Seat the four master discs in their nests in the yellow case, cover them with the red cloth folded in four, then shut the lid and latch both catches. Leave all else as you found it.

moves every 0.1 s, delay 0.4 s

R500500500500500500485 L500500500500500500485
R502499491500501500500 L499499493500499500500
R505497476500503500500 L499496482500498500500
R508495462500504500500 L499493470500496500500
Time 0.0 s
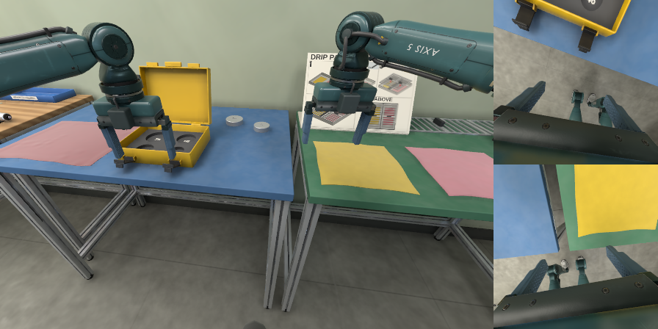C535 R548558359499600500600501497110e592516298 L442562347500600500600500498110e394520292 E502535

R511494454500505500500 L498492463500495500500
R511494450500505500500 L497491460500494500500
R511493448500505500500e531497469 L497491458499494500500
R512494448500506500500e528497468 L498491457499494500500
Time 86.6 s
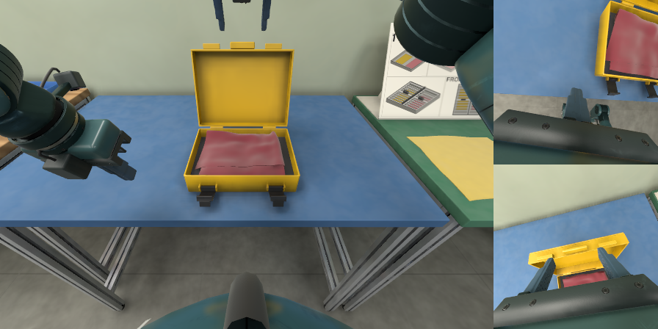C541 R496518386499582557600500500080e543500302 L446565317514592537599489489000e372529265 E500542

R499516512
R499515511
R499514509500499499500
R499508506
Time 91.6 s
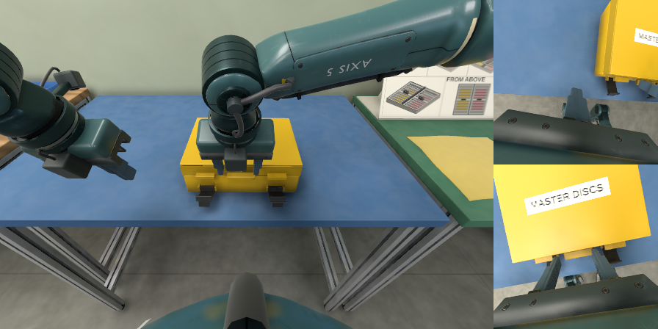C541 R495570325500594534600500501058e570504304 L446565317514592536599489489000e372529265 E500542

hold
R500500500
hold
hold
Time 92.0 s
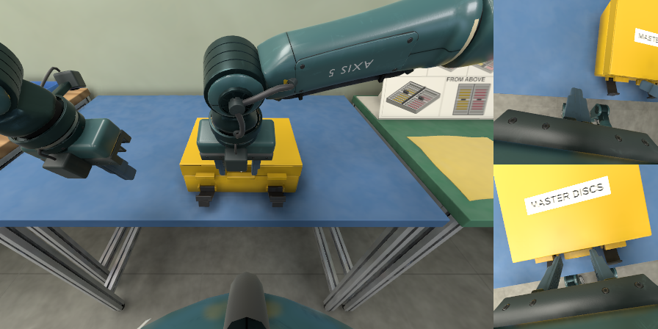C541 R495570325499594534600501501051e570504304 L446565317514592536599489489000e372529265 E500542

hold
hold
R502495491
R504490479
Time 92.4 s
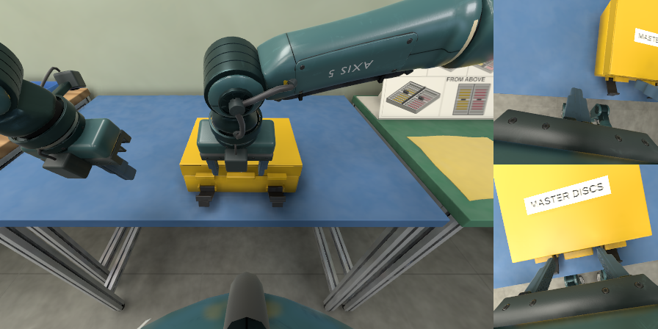C541 R495570325499594534600501501078e570504304 L446565317514592536599489489000e372529265 E500542

R512493474501499501500 L509503497
R523501473501496503500 L522508494
R531512479501495505500 L534513492
R533519486501494506460 L542516489
R528520491501494505460 L544516488
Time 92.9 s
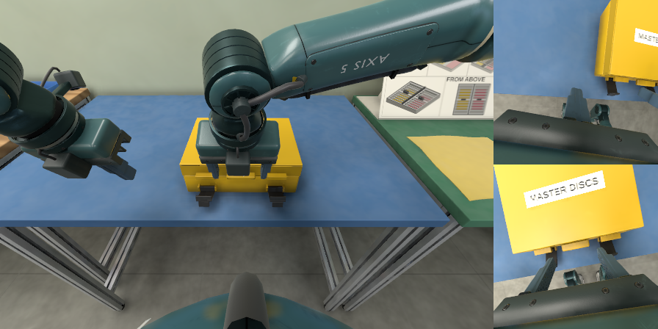C541 R497568319499594535600501501078e571502303 L447565317514592536599489490000e372529265 E500542

R522515493501496504460e531512489 L543516488e534492540
R513509496500498502460 L536514490
R505503499500499500460 L527510493
R501501500500500500460 L516506496
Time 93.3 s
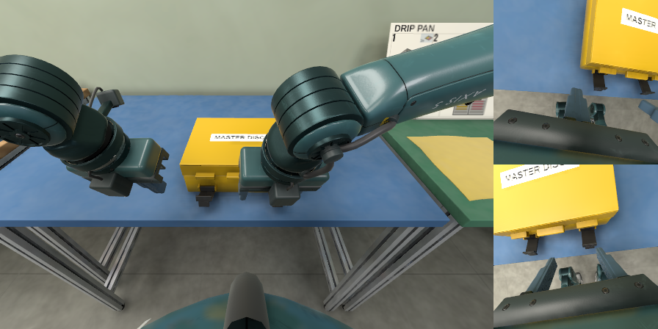C541 R510573311489593536599509509071e587505299 L462571313514592537599489490000e379528277 E500542

R500500500500500500461
L501500500
L500500500
hold
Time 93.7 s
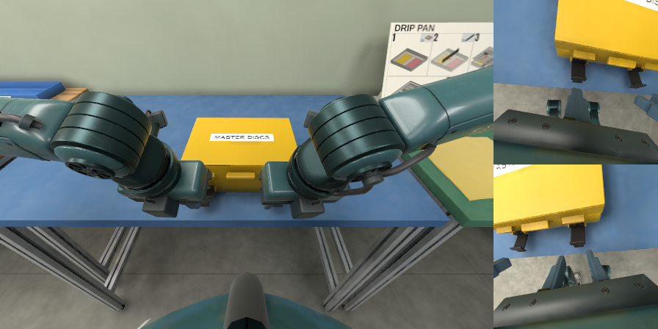C541 R515577310485592536599511512035e596509296 L477576309514592537599489489000e393525293 E500542

hold
hold
R500511500 L500511501
R500522500 L501521502
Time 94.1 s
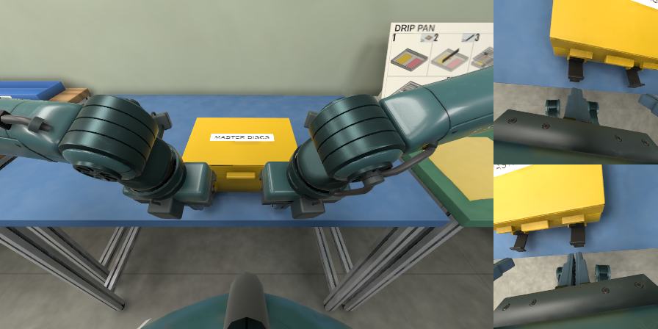C541 R515576310485592536599511512000e596509296 L477577309514592537599489490000e395525294 E500542

R500525500 L502523503
R501522501 L501520503
R501515503 L500513505500500499500
R500507506 L500505507
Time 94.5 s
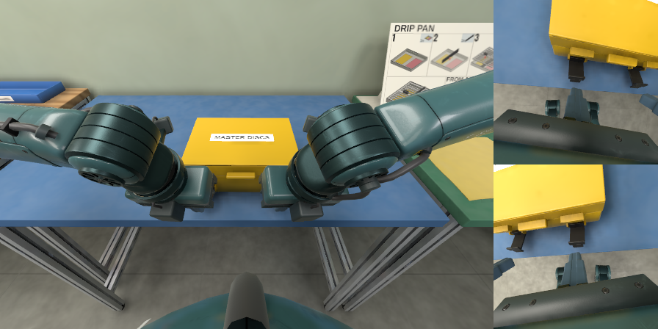C541 R515580310485592536599511512000e596510297 L477580310514592536599489489000e395526294 E500542

R500500507 L500498507
R501496506 L500494505
R500491504 L500490505
R500487504e502490495 L500486506
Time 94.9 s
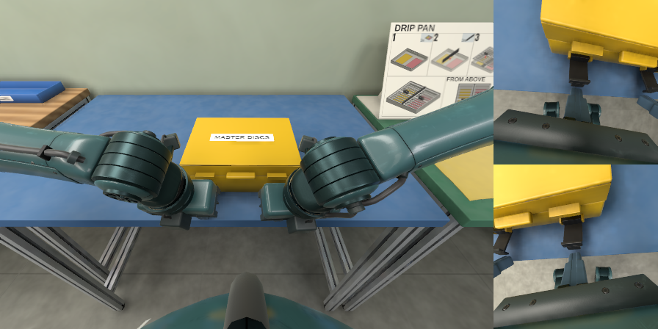C541 R515588311485592536599511512000e595515300 L478587312515592536599488489000e395532295 E500542

R500484506 L500484508
R500484508 L500485510e500489498
R500486510 L500487509
R500487511 L500487509
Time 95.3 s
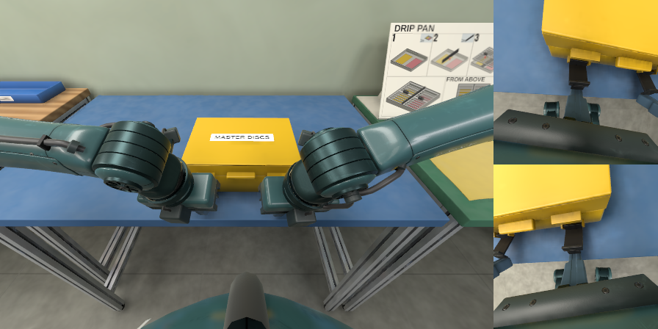C541 R515586313485592536599511512000e596515300 L478584313515592535599488489000e395531295 E500542

R500490510 L500490509
R500492508 L501492508
L501496504
R501497500 L500497500
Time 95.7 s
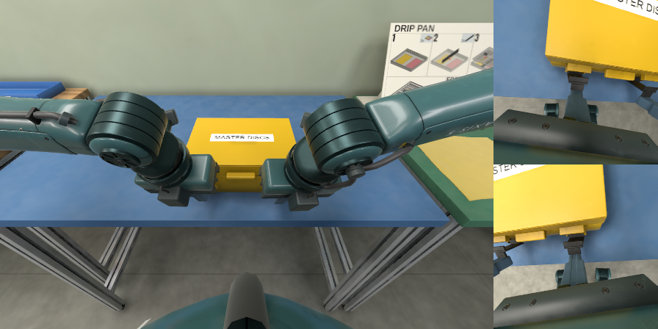C541 R515579316485592536599511512000e597511297 L478578316515592536599488489000e395527294 E500542

R501491491 L499491491
R503482482 L497482483
R512473483 L488472483
R521468488 L479467488
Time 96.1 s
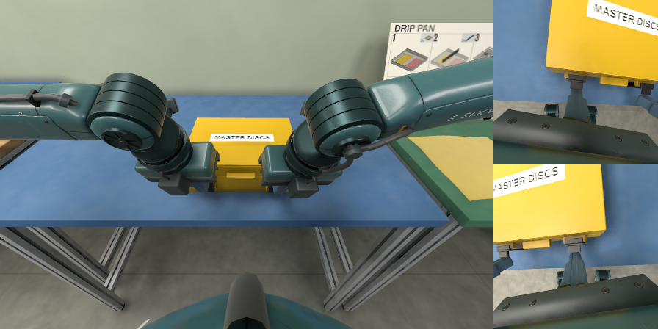C541 R515576318485592536599512512000e597510296 L478575319515592536599488489000e395526294 E500542

R526466493500500499500 L475466493
R526468496500500499540e525496472 L474468496499500500540
R522474498 L478474498
R516481498 L484481498
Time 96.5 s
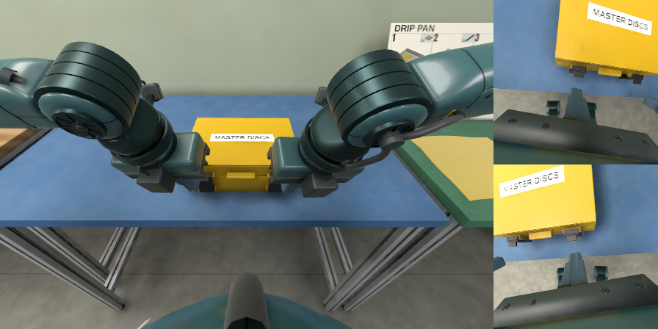C541 R519567312485592536599512512000e601507292 L474566313515592537599488489000e393522291 E500542

R509490499 L491490499
L497497500
hold
hold
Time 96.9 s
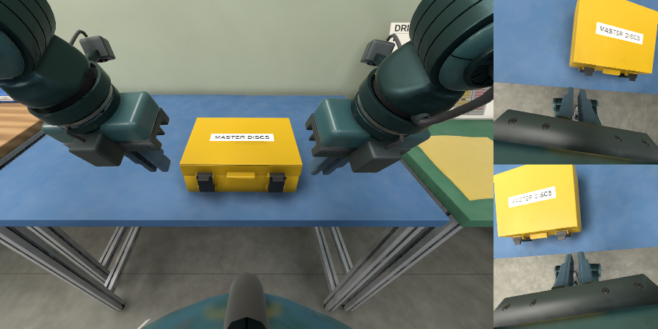C541 R529554310485592536599512513015e611505281 L464553311515592536599488489015e384519281 E500542

hold
hold
hold
hold
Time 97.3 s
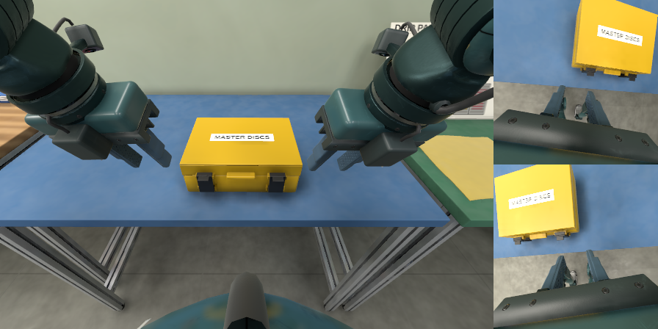C541 R530552310485592536599511513040e613506279 L463551311515592536599488489040e383519279 E500542

hold
hold
hold
hold
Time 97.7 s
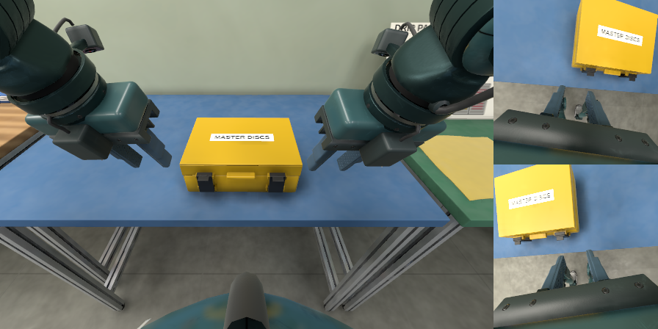C541 R530552310485592536599511512040e613506279 L463551311515592536599488489040e383519279 E500542

hold
hold
hold
hold
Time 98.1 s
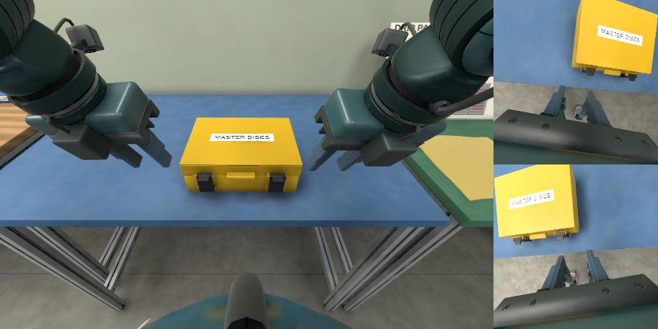C541 R530552310485592536599511512040e613506279 L463551311515592536599488489040e383519279 E500542

done
